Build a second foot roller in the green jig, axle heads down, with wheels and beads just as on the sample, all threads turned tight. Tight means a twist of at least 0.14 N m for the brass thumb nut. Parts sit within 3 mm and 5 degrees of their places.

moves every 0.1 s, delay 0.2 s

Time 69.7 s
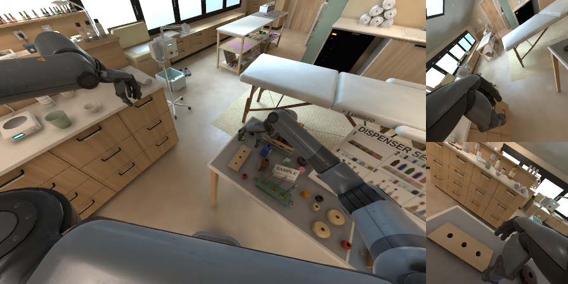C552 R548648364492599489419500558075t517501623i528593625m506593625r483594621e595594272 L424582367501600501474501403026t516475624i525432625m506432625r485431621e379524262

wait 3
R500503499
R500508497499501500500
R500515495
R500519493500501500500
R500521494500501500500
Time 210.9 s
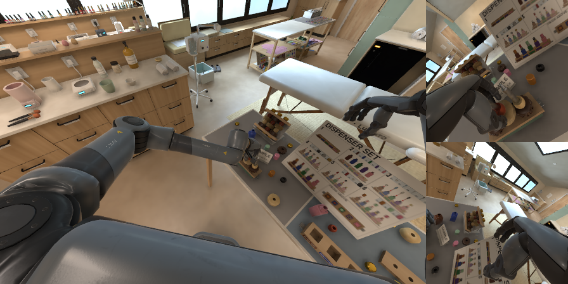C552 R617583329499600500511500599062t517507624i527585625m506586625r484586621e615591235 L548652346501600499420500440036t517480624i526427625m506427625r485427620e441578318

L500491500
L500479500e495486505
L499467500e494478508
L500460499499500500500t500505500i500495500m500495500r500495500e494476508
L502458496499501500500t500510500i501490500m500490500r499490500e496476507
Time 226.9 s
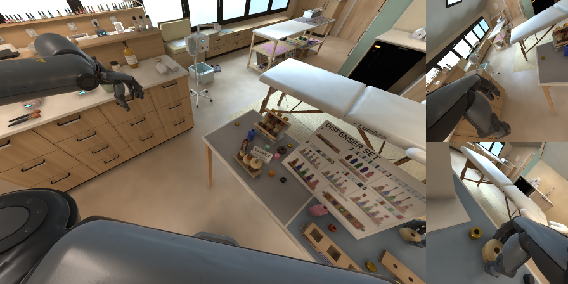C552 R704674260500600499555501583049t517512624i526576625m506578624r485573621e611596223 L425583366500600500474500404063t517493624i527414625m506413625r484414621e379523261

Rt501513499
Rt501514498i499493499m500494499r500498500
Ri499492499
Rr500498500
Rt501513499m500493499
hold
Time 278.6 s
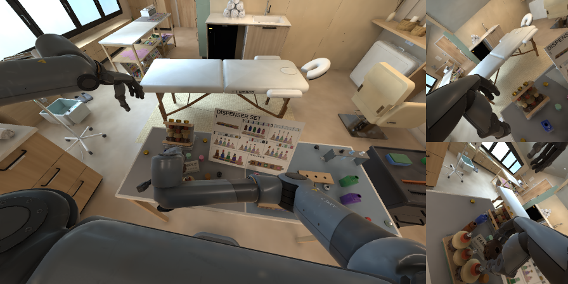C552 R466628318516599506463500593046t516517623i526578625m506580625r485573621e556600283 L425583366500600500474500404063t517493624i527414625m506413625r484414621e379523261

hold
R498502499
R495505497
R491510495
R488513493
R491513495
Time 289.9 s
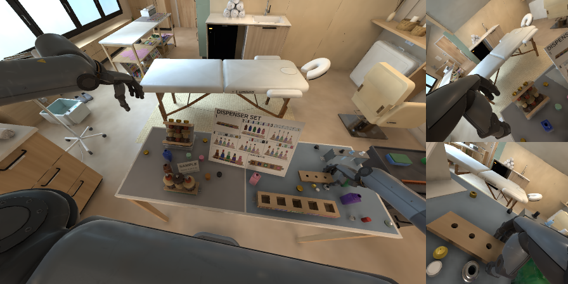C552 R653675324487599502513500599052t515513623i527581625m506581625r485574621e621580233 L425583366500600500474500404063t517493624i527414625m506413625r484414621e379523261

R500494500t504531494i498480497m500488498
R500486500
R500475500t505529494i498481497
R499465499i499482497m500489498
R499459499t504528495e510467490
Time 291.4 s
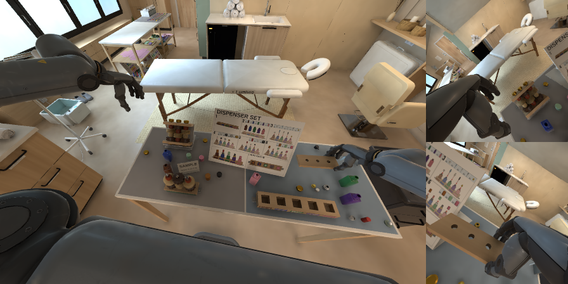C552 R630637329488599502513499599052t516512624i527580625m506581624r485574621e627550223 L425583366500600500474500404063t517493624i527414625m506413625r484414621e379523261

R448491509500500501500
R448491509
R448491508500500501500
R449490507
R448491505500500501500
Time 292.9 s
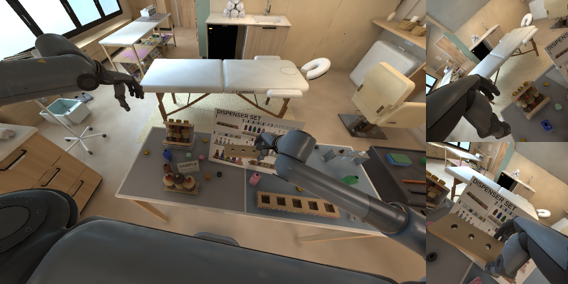C552 R544624332486599502514500599052t516512624i527580625m506581624r485574621e615588247 L425583366500600500474500404063t517493624i527414625m506413625r484414621e379523261

R448493489e469519533
R448493489e465517533
R448493489e462514532
R449493489e459511530
R449493489e456510528
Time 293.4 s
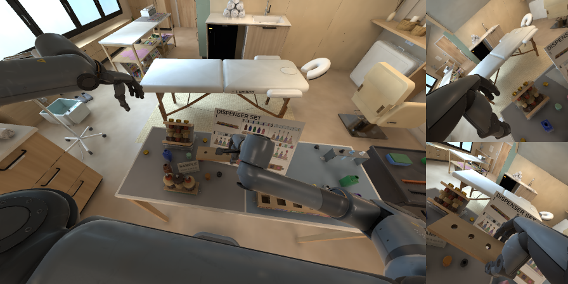C552 R515620327486599502514500599052t517512624i527580625m506581624r485574621e598597265 L425583366500600500474500404063t517493624i527414625m506413625r484414621e379523261

R449492489e454507527
R449493489e453504524
R452496490e455502519
R461504492500501501500e465502511
R473513494t504527495e477502504
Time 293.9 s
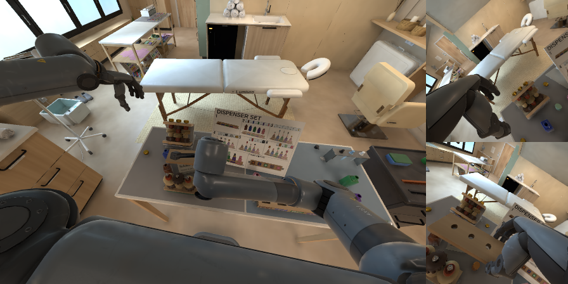C552 R485617321486599502514500599052t517512624i527580625m506581624r485574621e574600279 L425583366500600500474500404063t517493624i527414625m506413625r484414621e380523261

R486523496
R495528498
R500524500
R501516500
R501507500
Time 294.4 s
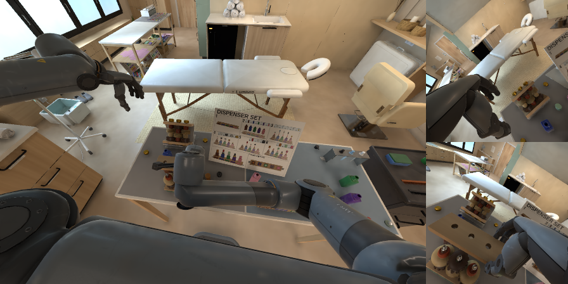C552 R479628320486599502515500599052t517512624i527580625m506581624r485574621e568603278 L425583366500600500474500404063t517493624i527414625m506413625r484414621e379523261

hold
hold
hold
hold
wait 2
R500502496
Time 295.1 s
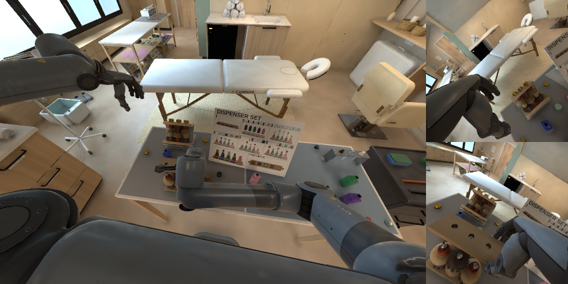C552 R479630320486599502515500599052t517512624i527580625m506581624r485574621e569603277 L425583366500600500474500404063t517493624i527414625m506413625r484414621e379523261

R499504491500500501500
R499507486500499503500
R499509482500499504500
R500509487500500503500e507503494
R501508495
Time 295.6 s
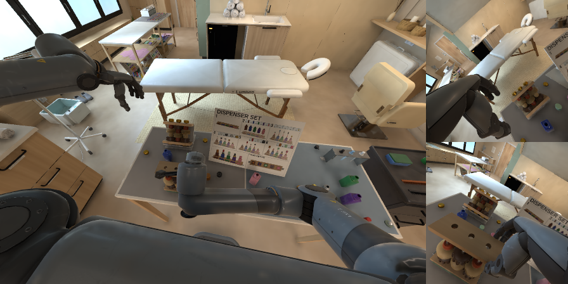C552 R478633314483598502514501599052t517512624i527580625m506581624r485574621e571606274 L425583366500600500474500404063t517493624i527414625m506413625r484414621e379523261

R500505499
hold
hold
Rt502528495m500491499
hold
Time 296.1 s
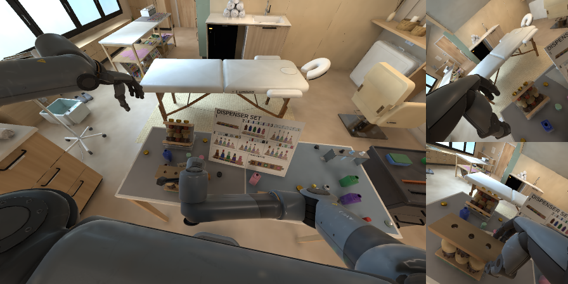C552 R478635313482598502514501599052t517512624i527580625m506581624r485574621e572606273 L425583366500600500474500404063t517493624i527414625m506413625r484414621e380523261

hold
hold
R500502500501500500500
R500504500
R500506500501500500500
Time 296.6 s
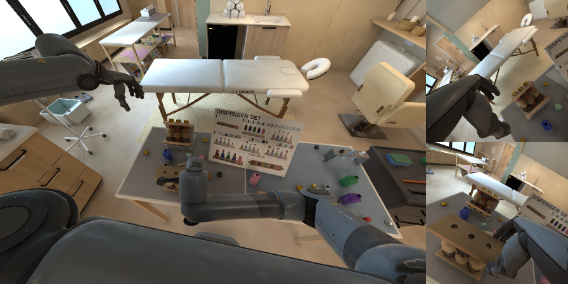C552 R478636313482598503514500599052t516512624i527581625m506581625r485574621e572606273 L425583366500600500474500404063t517493624i527414625m506413625r484414621e379523261

R500508500
R501509500
R501509500
R500508500
R500507500
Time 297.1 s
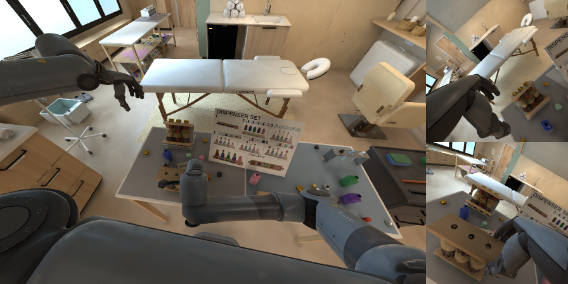C552 R478641313482598504514499599052t516512624i527581625m506581625r485574621e572607272 L425583366500600500474500404063t517493624i527414625m506413625r484414621e379523261

R500505499t504527495
R500504499
hold
Rm500490498
Rt504528495
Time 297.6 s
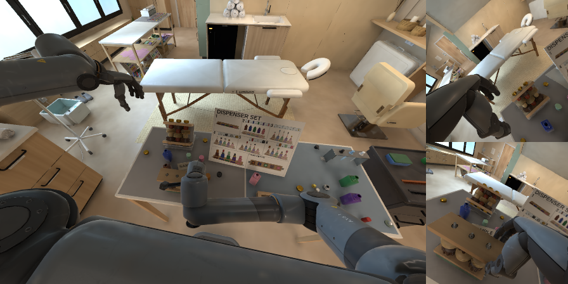C552 R478643313482598503514499599052t517512624i527581625m506581625r485574621e572607272 L425583366500600500474500404063t517493624i527414625m506413625r484414621e379523261

hold
hold
Rt502521497i499487498m500493499
Rt500507500i500495500m500497500
Rt500499500i500501500m500501500r500501500
Rt500499500r500502500
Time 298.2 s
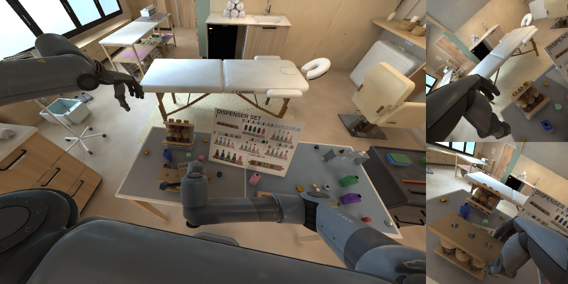C552 R478643313482598503514499599052t517512624i527581625m506581625r485574621e572607272 L425583366500600500474500404063t517493624i527414625m506413625r484414621e379523261

Rt500499500i500502500m500502500r500503500
Rt500499500i500502500m500503500r500503500
Rt500494500i501506500m500506500r499507500
Rt500493500i501507500m500507500r499513500
Rt500495500i500505500m500504500
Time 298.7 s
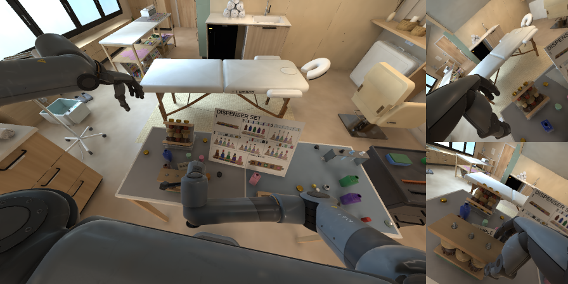C552 R478643313482598504514499599058t517509624i527584625m506584625r485577621e572607272 L425583366500600500474500404063t517493624i527414625m506413625r484414621e379523261

Rt500499500i500501500
R501498500
R500490500
R500480500e498496506
R500476500e498495508
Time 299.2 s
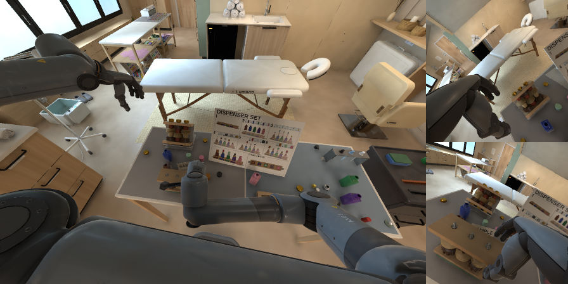C552 R478642313482598503514499599069t517504624i527589625m506589625r484589621e572607272 L425583366500600500474500404063t517493624i527414625m506413625r484414621e379523261

R500477500
R500486500
hold
hold
hold
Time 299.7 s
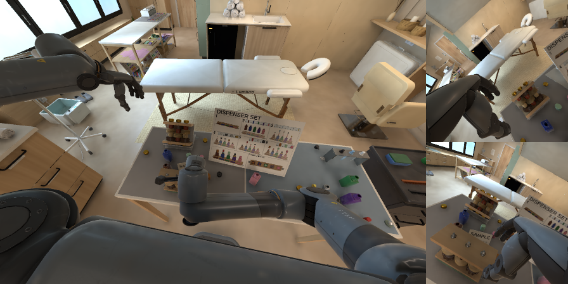C552 R478632313482598503514499599068t517504624i527589625m506589625r484589621e571605274 L425583366500600500474500404063t517493624i527414625m506413625r484414621e379523261

Li500499500
Lt500504501i501494501m500497500r501506499
Lt500512500i501486500m500490500r502523491
Lt500517499i501486500m500484500r503541470
Lt500515498i501487498m500483500r503538456
Lt500509498i501492498m500489499r501522457
Lr500506475
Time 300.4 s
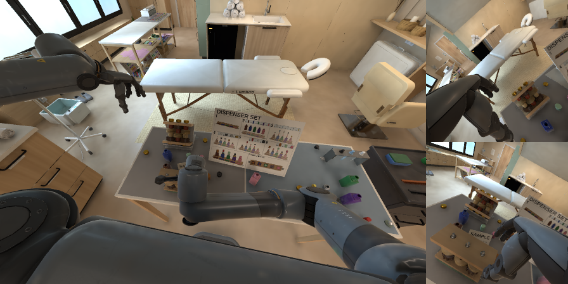C552 R478632313482598503514499599068t517504624i527589625m506589625r484589621e571605274 L425583366500600500474500404096t517511623i529396624m506396625r487458584e379523261

hold
Lm500499500r500500497
hold
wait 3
R506497503 L507503502t500491502i500503501m500503500
R515494508 L516506506500501501500t500486502i499508502m500509500
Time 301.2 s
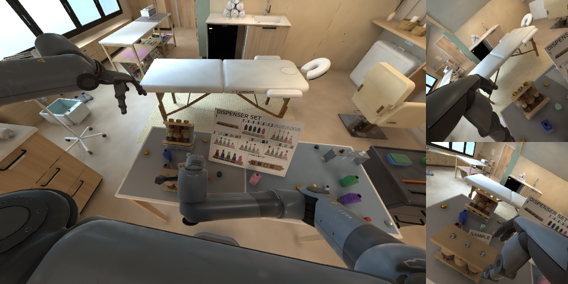C552 R478632313482598503514499599068t517504624i527589625m506589625r484589621e571605274 L425583366500600500474500404096t517513622i529394623m506393625r487460567e379523261

R527490514500500499500 L529512512501502503500t500483501i499511501m500512500
R539486520 L539516517501503503500t500488500i499512500m500512500
R545484524499500499500e536485496 L546520519501503503500t500490500i499510500m500512500
R546484525499499498500e536482496 L547522518502503504500t500492500i499511500m500512500
R546483525e535482493 L545525517502503504500t500490500i499512500m500512500
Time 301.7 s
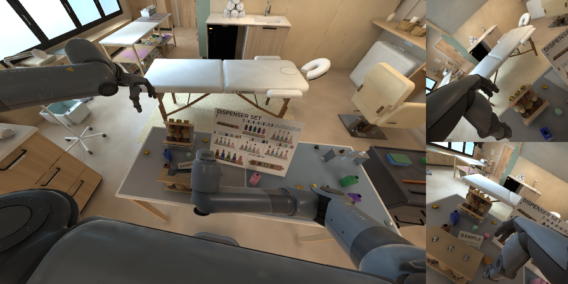C552 R492627320483598503514499599068t517504624i527589625m506589625r484589621e585601273 L438589372497600501471500404071t517495624i528407625m506406625r487460567e381530277

R546482524500500499500e533482491 L541528516502503503500i499510500m500511500
R546482523500500498500e531481490 L539532515502503502500t500496500i500504500m500505500
R546483524e528480489 L538536515502503502500t500502500m500501500
R546483524500500499500 L536538514502503503500t500497500i500502500m500502500r500500499
R547483525500500498500 L534541513501503503500t500499500
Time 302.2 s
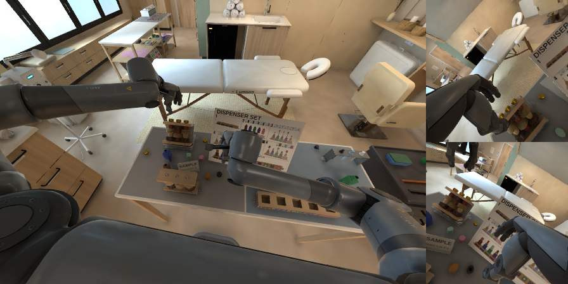C552 R520617335486599502513500599068t517504624i527589625m506589625r484589621e602591267 L464606382491600504465501406048t517485624i527420625m506421625r487460567e391544298

R547483524 L532542513501502502500t500497500
R546483524500500499500 L531542512502502502500t500492499i500505499m500505499r500500498e529527522
R545483521500500498500 L527541510502502502500t499500500i500501500m500501500r500500501e527524517
R546483517 L521540509t500502500m500499500r500500501e524524512
R547483512500500498500 L515541506501501501500
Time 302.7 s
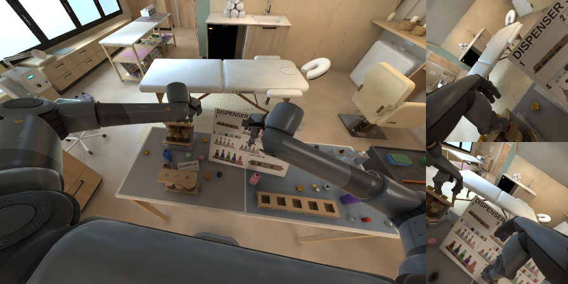C552 R544608346488599502513500599068t517504624i527589625m506589625r484589621e614580261 L480627388486599506462500408039t517480623i526424625m506425624r487460565e406560311

R546483508500500498500 L510541503i500499500
R546483503500500498500 L504540502501501500500
R546484498500500498500 L500540500
R546484493500500498500e515476473 L499539500
R546484489500500497500e514472470 L499536500e511518498
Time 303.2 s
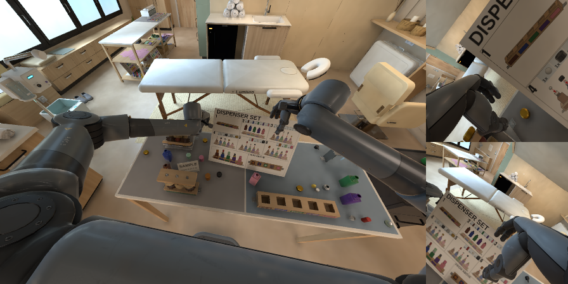C552 R572598350492600502512499599068t517504624i527589625m506589625r484589621e622570250 L486651391485599507460500408044t517484624i526423625m506423625r487460567e416573313

R547484484499500497500 L499526499e508512498
R547485480499500498500 L499516499
R547485477500499498500 L499508499
R547484475500499497500
R543484477499500497500e499477466 L500499500
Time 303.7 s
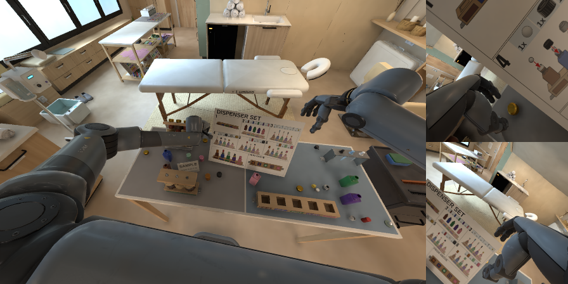C552 R596591342496600501512499599068t517504624i527589625m506589625r484589621e627552230 L486664391485599507460500408044t517484624i526423625m506423625r487460567e420579312

R539486480499500498500e499508475
R532491484499500498500
R522495490
R511498496
hold
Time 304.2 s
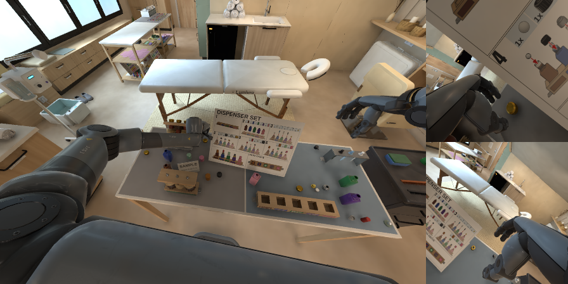C552 R616584331500600501510499599068t517504624i527589625m506589625r484589621e627551218 L486664391485599507460501408044t517484624i526423625m506423625r487460567e420580312

R499499499
hold
hold
hold
hold
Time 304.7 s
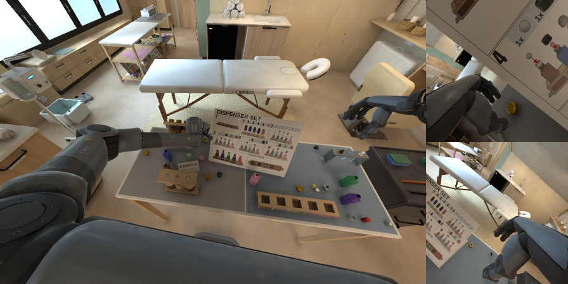C552 R618583331500600500510500599068t517504624i527589625m506589625r484589621e627551218 L486664391485599507460501408044t517484624i526423625m506423625r487460567e420580312

hold
hold
L503505499
R500500500 L507512499
L508518499
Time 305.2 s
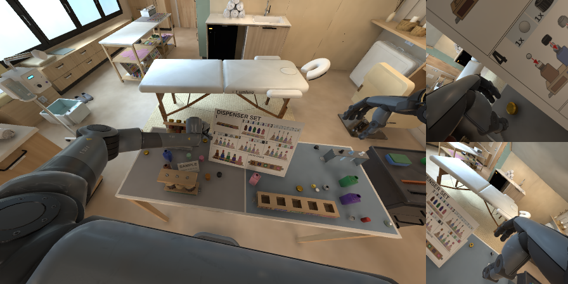C552 R618583331500600500510500599068t517504624i527589625m506589625r484589621e627551218 L487665391485599507460501408044t517484624i526423625m506423625r487460567e421580312

L507520499
L504516499
L501510499
hold
hold
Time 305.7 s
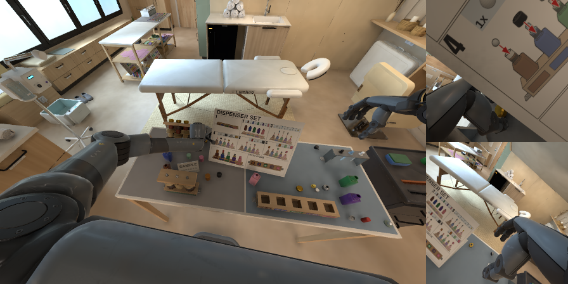C552 R618583331500600500510500599068t517504624i527589625m506589625r484589621e627551218 L489674390485599507460500408044t517484624i526423625m506423625r487460567e426586311

L500500500
Lt500497500i500503500m500503500
Lt500491500i499509500m500508500
Lt500488500i499512500m500512500
Lt500488500i499513500m500512500
Lt500491500i499506500m500505500
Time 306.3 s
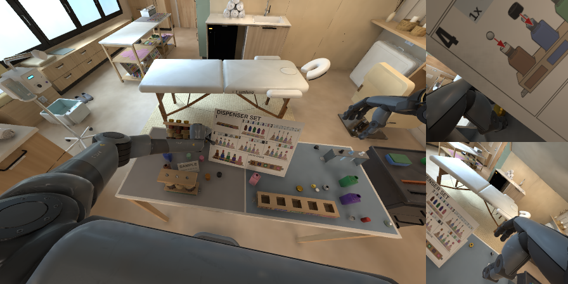C552 R618583331500600500510500599068t517504624i527589625m506589625r484589621e627551218 L489674390485599507460501408030t517477624i526430625m506430625r487460567e426586310

Lt500500499i500501500m500501500
Lt500496498i500502498m500502498r500500499
Lt501491497i500505498m500505498r500500497
Lt501487497i500506498m500506498
Lr500500497
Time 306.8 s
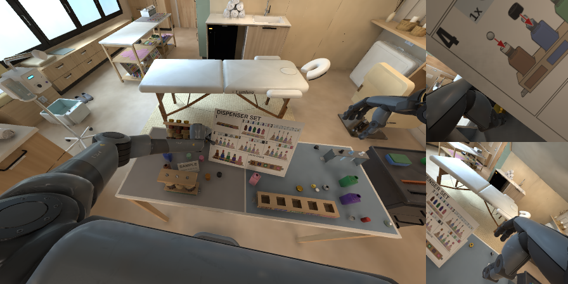C552 R618583331500600500510500599068t517504624i527589625m506589625r484589621e627551218 L489674390485599507460501408022t517473623i525436624m506434624r487460566e426586310

Li499506499m500506498r500500497
Lt501488497r500500497
Lr500500497
Lt501491498i500505499m500505498
Lt500497499i500502499m500502499r500500501
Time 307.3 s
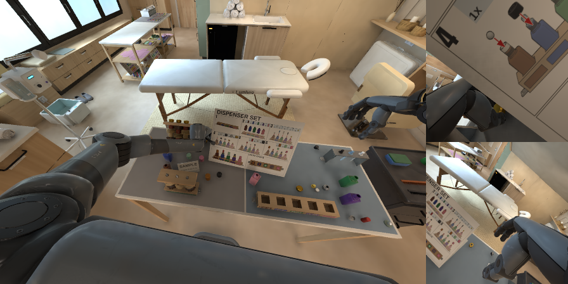C552 R618583331500600500510500599068t517504624i527589625m506589625r484589621e627551218 L489674390485599507460501408021t517472623i525436625m506434625r487460561e426586310

Lt500501500i500499500m500499500
Lt500501500i500498500m500498500
Lt500501500i500498500m500498500
Lt500502500i500497500m500498500
Lt500506500i501493500m500495500r500500501
Lt500509500i501490500m500491500r500500503
